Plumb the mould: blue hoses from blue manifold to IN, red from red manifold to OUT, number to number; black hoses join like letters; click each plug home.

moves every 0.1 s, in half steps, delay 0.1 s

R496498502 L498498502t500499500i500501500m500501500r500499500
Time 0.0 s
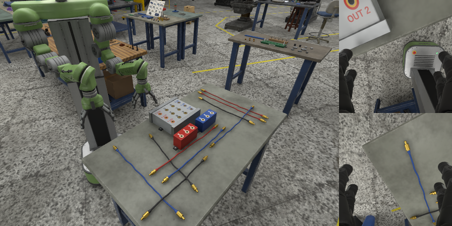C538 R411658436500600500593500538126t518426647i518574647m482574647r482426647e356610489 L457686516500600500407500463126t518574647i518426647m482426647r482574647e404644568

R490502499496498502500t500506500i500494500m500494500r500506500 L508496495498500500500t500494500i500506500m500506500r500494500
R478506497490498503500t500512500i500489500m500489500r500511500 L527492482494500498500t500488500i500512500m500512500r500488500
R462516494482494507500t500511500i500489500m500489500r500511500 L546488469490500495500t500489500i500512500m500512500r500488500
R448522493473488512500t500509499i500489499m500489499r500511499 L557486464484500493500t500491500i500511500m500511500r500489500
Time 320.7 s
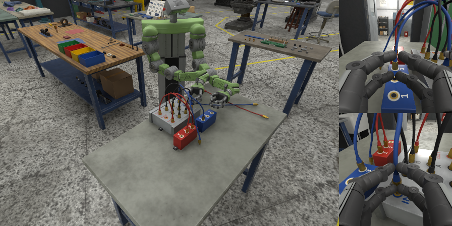C538 R536684518466528410407503536000t518492648i518509648m482509644r482495644e501684624 L567681505432500426426500568002t519511643i518493645m482490644r482508644e578688622

Lt500462470i500548449m500549451r500452451
Lt500466472i500544453m500545455r500456454
Lt499472479i500540463m500539465r500461465
Lt499479485i500534472m500533474r500467474
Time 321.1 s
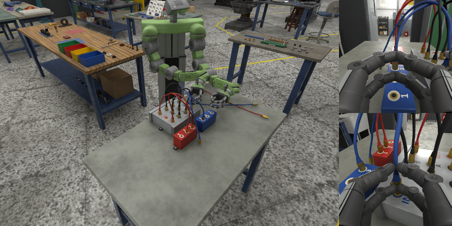C538 R536684518466528410407503536000t518493648i518509648m482509644r482495644e501684624 L567681505432500426426500568000t518506641i518496643m482494642r482504642e578688622

Lt499484489i500528480m500526481r500474481
Lt500490493i500520487m500518488r500482488
Lt500496497i500511494m500510494r500491494
R498500504 Lt500502501i500502500m500501500r500499500
R498504504 Lt500505503i500495503m500495503r500505503
R498506502
R498508502 Lt500499499i500502499m500502499r500498499
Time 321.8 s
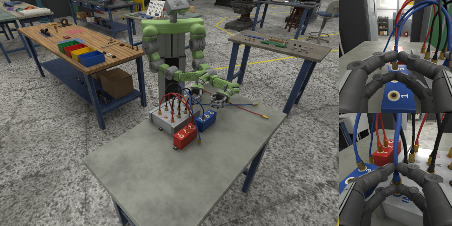C538 R536685518466528410407503536000t518492648i518509648m482509644r482495644e501684624 L567681505432500426426500568000t518510643i518494645m482491643r482507643e578688622

R498510502 Lt500479487i500529479m500529480r500471480
R498512502 Lt500464473i500546455m500546457r500455457
R498512500 Lt500465471i500544450m500545453r500455452
Lt500471478i500540461m500540464r500461463
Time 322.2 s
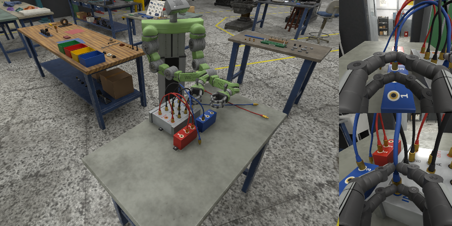C538 R536685518466527410407503536000t518492648i518509648m482509644r482495644e501685624 L567681505432500426426500568000t518505640i518497642m482495641r482503641e578688622

Lt500478484i500535470m500534473r500467473
Lt500484489i500528478m500527481r500474480
Lt500489493i500521486m500520488r500481487
Lt500495497i500513493m500512494r500488494
Lt500500501i500505498m500503499r500497499
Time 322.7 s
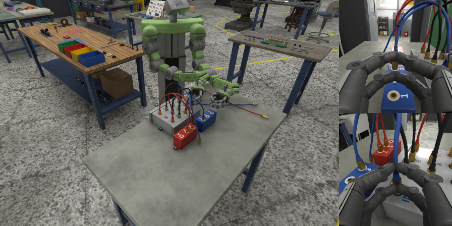C538 R536686518466527410407503536000t518492648i518509648m482509644r482495644e501685624 L567681505432500426426500568000t518506640i518496643m482494641r482504641e579688622

Lt500506504i500495504m500495504r500505504
Lt500505503r500505503
hold
Lt500485492i500521487m500520488r500480488
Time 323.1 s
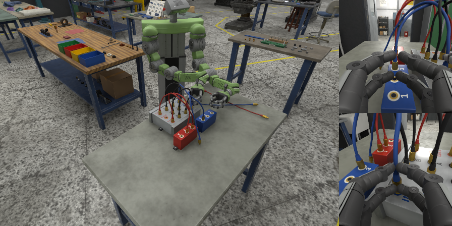C538 R536686518466528410407503536000t518492648i518509648m482509644r482495644e501685624 L567681505432500426426500568004t518512644i518492646m482490645r482509644e579688622

Lt500468479i500542463m500542466r500459466
Lt500462468i500547445m500547448r500453448
Lt500468474i500542455m500542458r500458458
Lt500474480i500538464m500537467r500464468
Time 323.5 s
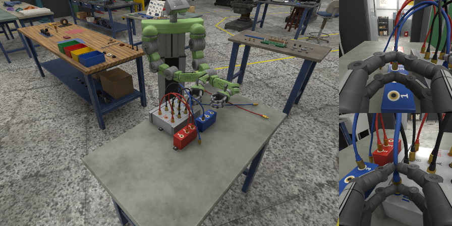C538 R536686518466528410407503536000t518492648i518509648m482509644r482495644e501685624 L567681505432500426426500568000t518505640i518496643m482494641r482504640e579688622

Lt500481486i500532473m500531476r500470477
Lt500487491i500525481m500524483r500477484
Lt500492495i500518489m500516490r500485491
Lt500498499i500509496m500508496r500493497
Lt500503502i500500501m500499501r500501502
Lt500506503i500496503m500495503r500505503
Li500496503r500505503
Lt500501500i500500501m500501500r500501500
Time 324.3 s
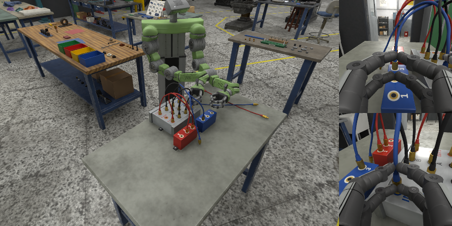C538 R536686518466528410407503536000t518492648i518509648m482509644r482495644e501685624 L567681505432500426426500568000t518510643i518494645m482491644r482507643e579688622

Lt500480489i500527481m500528482r500473482
Lt501464475i500545456m500546459r500455459
Lt501463470i500545447m500546450r500454450
Lt500470476i500541457m500541460r500459460
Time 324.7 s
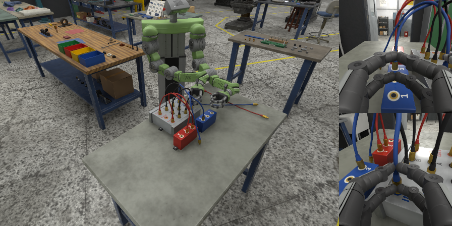C538 R536686518466528410407503536000t518492648i518509648m482509644r482495644e501685624 L567681505432500426426500568000t518506641i518497643m482495641r482504641e579688622

Lt500476482i500537467m500535470r500465470
Lt500483488i500531475m500529478r500472478
Lt500489493i500524483m500522485r500479485
Lt500494497i500517490m500515492r500486492
R496506502 Lt500499500i500508497m500506498r500494498
R496510502 Lt500505503i500498502m500497503r500503503
R498514502 Lt500506503i500496503m500495503r500505503
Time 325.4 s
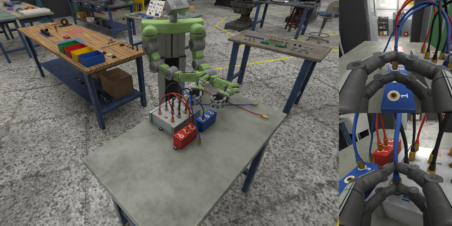C538 R536686518466528410407503536000t518492648i518509648m482509644r482495644e501685624 L567681505432500426426500568000t518506641i518496643m482494642r482505641e579688622

hold
Lt500495499i500507497m500507497r500493497
Lt500475487i500533476m500533478r500468478
Lt500462472i500547451m500548455r500453455
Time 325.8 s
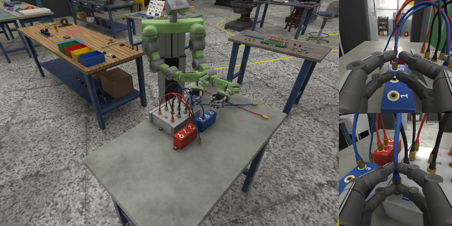C538 R536686518466527410407503536000t519492648i518508648m482509644r482495644e501685624 L567681505432500426426500568001t518511643i518494646m482491644r482508644e579688622

Lt500465471i500545450m500545453r500455453
Lt500471477i500541460m500540463r500461464
Lt500478483i500535469m500534472r500467473
Lt500484489i500529478m500527480r500474481
Lt500490494i500521486m500519488r500481488
Lt500496497i500512493m500511494r500490494
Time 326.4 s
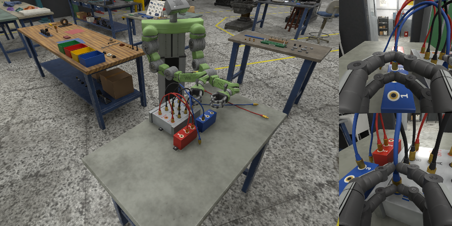C538 R536686518466527410407503536000t519492648i518508648m482509644r482495644e501685624 L567681505432500426426500568000t519505641i518496643m482494642r482504641e579688622

Lt500502500i500503499m500502499r500499499
Lt500506503i500496503m500495503r500506503
Lr500505503
Lt500503502m500497502
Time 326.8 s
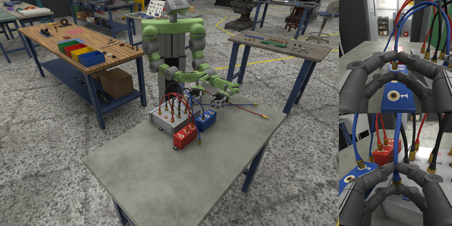C538 R536686518466527410407503536000t519492648i518508648m482509644r482495644e501685624 L567681505432500426426500568000t519510642i518494645m482491644r482507643e579688622

Lt500487494i500519489m500519490r500482490
Lt500470480i500540466m500541468r500460468
Lt500462468i500547445m500548448r500452448
Lt500468474i500542456m500542458r500458459
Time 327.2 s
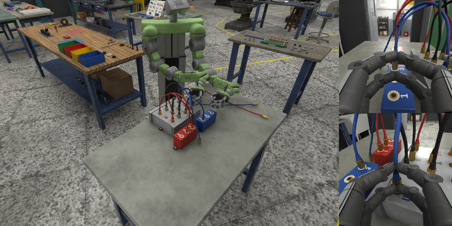C538 R536686518466527410407503536000t519492648i518508648m482509644r482495644e501685624 L567681505432500426426500568000t519506641i518497643m482495642r482504641e579688622

Lt500475481i500537466m500536468r500464469
Lt500481487i500531475m500530477r500471478
Lt500488492i500524483m500523484r500478485
Lt500493496i500516490m500515491r500486492
R496508502t500507496i500490495m500500501r500499500 Lt500499500i500508497m500507497r500494498
R496506502t500497499i500500498m500506502r500492502 Lt500504502i500498502m500498502r500503502
R496504500t500487499i500512499m500513503r500483503 Lt500505503i500496503m500495503r500505503
R498500500t499484499i500517499m500515502r500482502 Lm500496502
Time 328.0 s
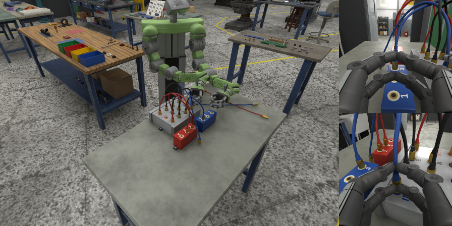C538 R536686518466527410407503536001t519491647i518508647m482510645r482493644e501686624 L567681505432500426426500568000t519508642i518495644m482493643r482505642e579688622

R498494502t500486499i500516500 Lt500494498i500510495m500510495r500491496
R498494504t500493500i500509500 Lt500474485i500534474m500535475r500466476
Lt500462470i500547449m500548452r500453452
Lm500545454
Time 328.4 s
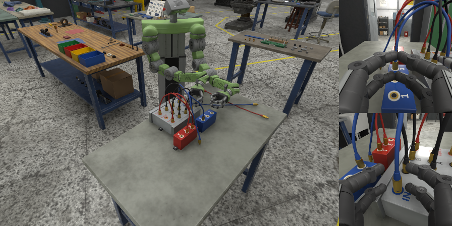C538 R536687518466528410407503536033t519475646i518524646m482524647r482476646e501685624 L567681505432500426426500568000t519507642i518497644m482494642r482505642e578688622

Lt500471478i500540461m500540464r500461464
Lt500478484i500535470m500533473r500467473
Lt500484489i500528479m500527481r500474481
Lt500490493i500521486m500519488r500481488
Lt500496497i500512493m500511494r500490494
Lt500501500i500503499m500502499r500498499
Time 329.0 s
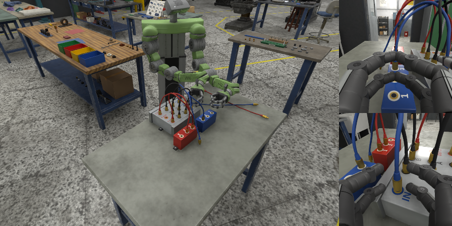C538 R536687518466528410407503536034t519475647i518525647m482525647r482475646e501685624 L567681505432500426426500568000t519506641i518496643m482494642r482504641e578688622

Lt500505503i500495503m500495503r500505503
hold
hold
Lt499482490i500525483m500525484r500475484
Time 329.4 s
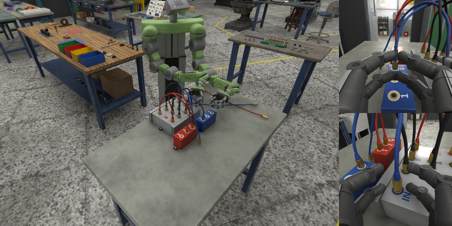C538 R536687518466528410407503536034t519475647i518525647m482525647r482475646e501685624 L567681505432500426426500568001t519510643i518493645m482491644r482508644e578688622

Lt499466476i500544459m500544461r500456461
Lt500463468i500546446m500547449r500454448
Lt500468473i500542455m500542457r500458457
Lt500474479i500538464m500537467r500464467
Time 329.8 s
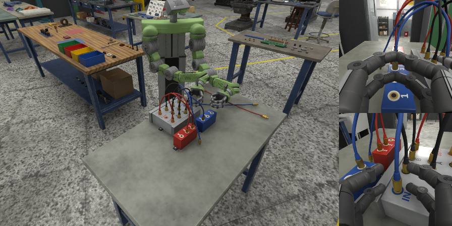C538 R536687518466528410407503536034t519475647i518525647m482525647r482475646e501685624 L567681505432500426426500568000t518505641i518497643m482495641r482503641e578688622

Lt500481486i500532473m500531476r500470476
Lt500487491i500526481m500524483r500477483
Lt500492495i500519489m500517490r500484490
Lt500497499i500510496m500509496r500492496
Lt500502502i500501501m500500501r500500501
Lt500505503i500495504m500495504r500505504
Li500496503
